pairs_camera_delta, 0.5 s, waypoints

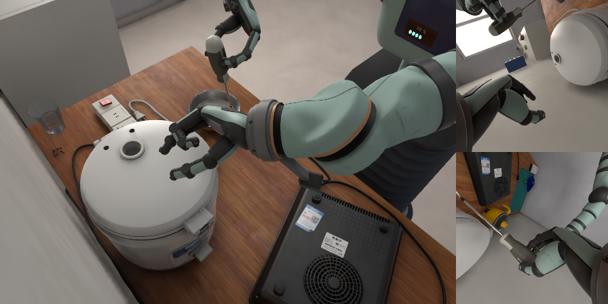R -13 -156 570, -61 78 -12, 77 55 -33, 23, tips 13 20 105, 20 56 106, 5 56 105. L -68 9 429, -81 56 16, 41 74 -54, 15, tips 13 -20 104, 13 -59 105, 5 -37 62. Camera 778, 1 -59 -80

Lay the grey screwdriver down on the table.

R: position x=+48 y=+81 z=+130 rotation rx=+25.2 ry=+21.4 rz=-3.5 grip=-14 thumb thumb_x=+2 thumb_y=+18 thumb_z=-5 index index_x=-1 index_y=-9 index_z=-2 middle middle_x=+0 middle_y=-7 middle_z=-3 | L: position x=-1 y=+1 z=+0 grip=-1 thumb thumb_x=+0 thumb_y=+0 thumb_z=+0 index index_x=+0 index_y=+0 index_z=+0 middle middle_x=+0 middle_y=+0 middle_z=+0
